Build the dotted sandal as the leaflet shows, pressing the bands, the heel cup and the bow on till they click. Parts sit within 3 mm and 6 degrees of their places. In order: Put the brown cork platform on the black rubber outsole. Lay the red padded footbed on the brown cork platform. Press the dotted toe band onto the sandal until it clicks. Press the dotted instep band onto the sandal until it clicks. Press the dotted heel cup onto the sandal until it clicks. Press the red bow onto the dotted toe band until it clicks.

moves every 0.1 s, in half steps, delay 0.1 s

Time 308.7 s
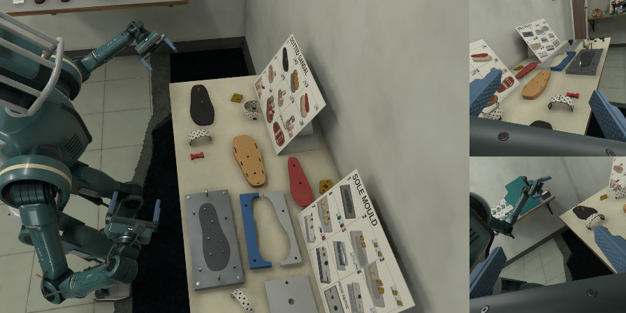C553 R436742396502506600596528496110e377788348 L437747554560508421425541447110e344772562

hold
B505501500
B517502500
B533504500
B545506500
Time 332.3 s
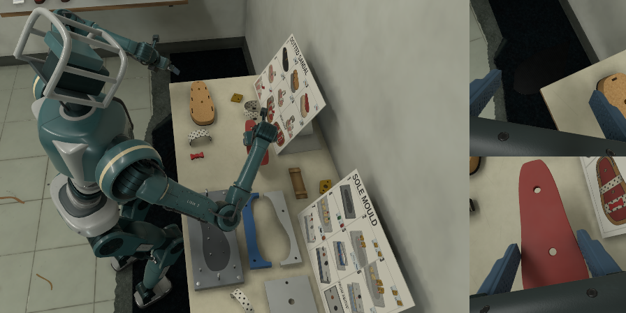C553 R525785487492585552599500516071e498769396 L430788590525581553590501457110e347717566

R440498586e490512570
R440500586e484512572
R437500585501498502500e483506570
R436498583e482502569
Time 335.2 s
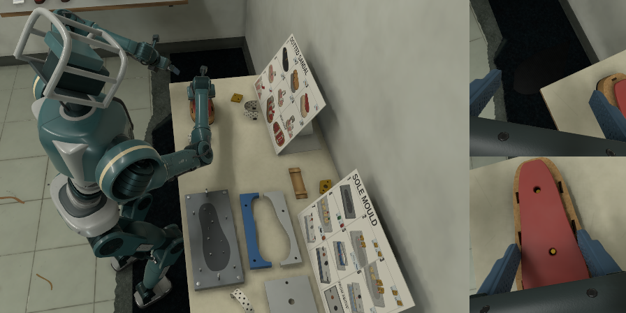C553 R471801556492585552599500515071e474767453 L430788590525581553590501457110e347718566

R500512500
R499512498
R499512498
R500516500
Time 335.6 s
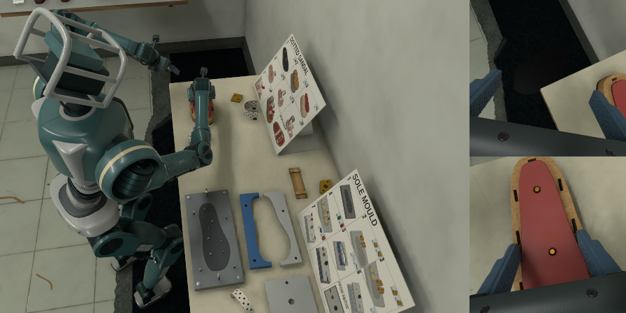C553 R471802556492585553599500515071e474767453 L430788590525581553590501457110e347717566

R500520500
R500502500500500500500
hold
hold
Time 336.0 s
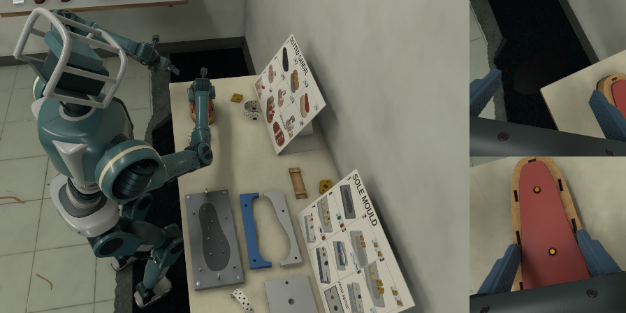C553 R472802556492584553599500515070e474767453 L430788590525581553590501457110e347718566

hold
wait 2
R500502500497500500522
R499502498
hold
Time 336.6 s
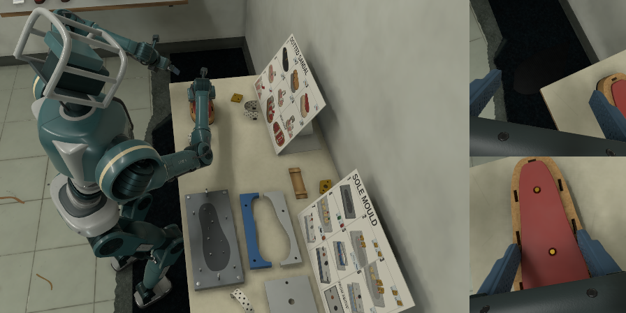C553 R471802556492585553599500515071e474767453 L430788590525581553590501457110e347717566

hold
hold
hold
R500496500
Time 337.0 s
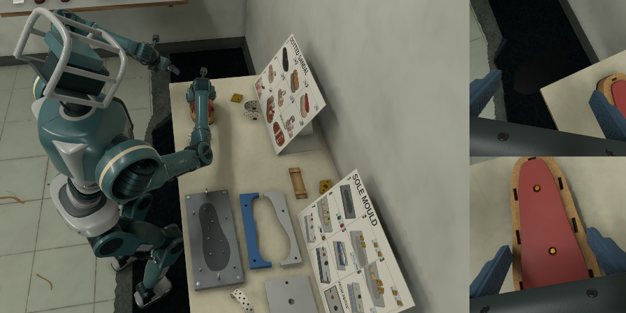C553 R471803556492585552599500515092e474767453 L430788590525581553590501457110e347718566

R500476500 L500496500
R502452499502504499500 L500492500
R501434484502514499500
R503430466500526500466 L500498500
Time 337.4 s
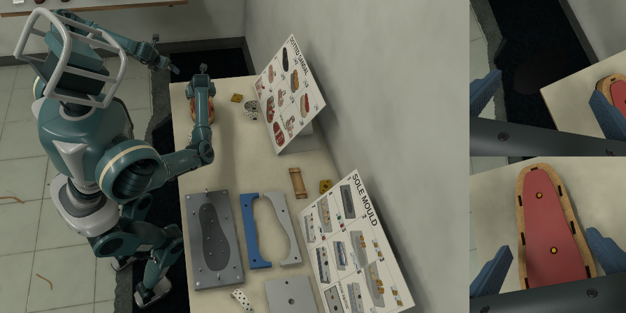C553 R471795555494585553599499513092e475766453 L430787590525581553590500457110e347717566

R504448451498540501500
R505474441498550501500
R505492433498554501500e520514466
R504496432500554500500e532498468
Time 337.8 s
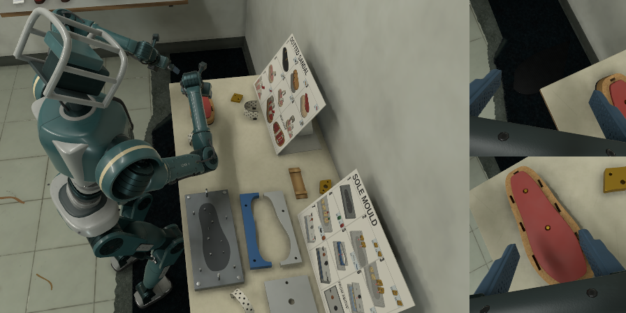C553 R472786544510585552598500481070e479768448 L430787590525581553590500457110e347717566

R506498432500552500500e533490474
R505498431498552501500e528486481
R504498429497554502500e525480487
R502498430498554501500e524478493
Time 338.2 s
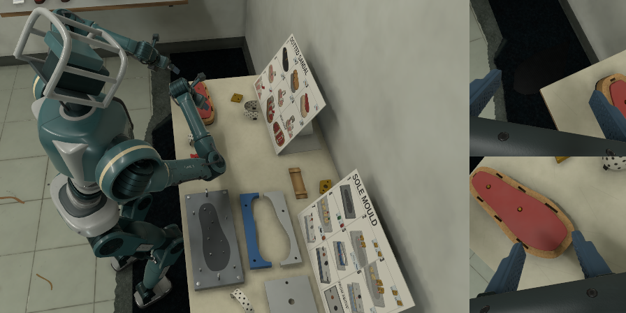C553 R473785529529585544583500445058e486767442 L430786590525581553590501457110e347717566

R502498430497554500500e522478497
R504500429497554500500e518478497
R502504430498552501500e515480497
R502514433498550501500e518476497
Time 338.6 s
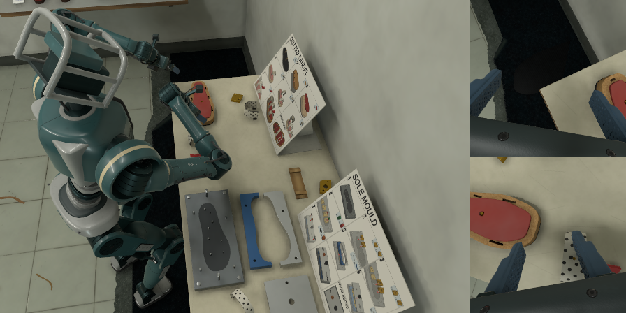C553 R473784514544585529555500416058e490762440 L430786590525581553590500457110e347717566

R501522453497534500500e515480497
R501522480497516500500e508490497
R501516494e503496498
hold
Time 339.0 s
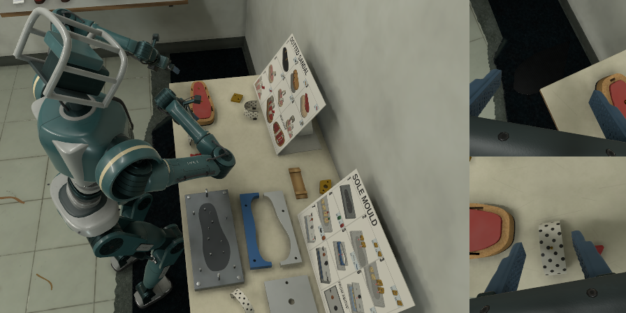C553 R473788506549585519536500407058e493759439 L430786590525581553590501457110e347717566

hold
hold
R498514501500504500500e502494503
R498528501501508502500e505490504
R500536500500508500500e505488504
